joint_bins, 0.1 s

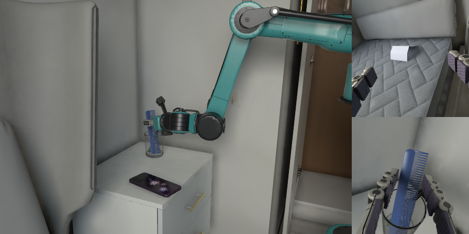R joints 79 82 163 -73 53 -100, -21 -902 136, -63 -74 -24, -76 65 0, 44. L joints -17 25 164 64 42 101, 492 -123 396, 53 -79 -29, -84 -52 -14, 116. Torso joints 7. Camera 1027 -312 468, -88 -41 -25, -43 90 1

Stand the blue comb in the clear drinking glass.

128 128 128 128 128 128 132 128 128 128 128 128 128 255 128
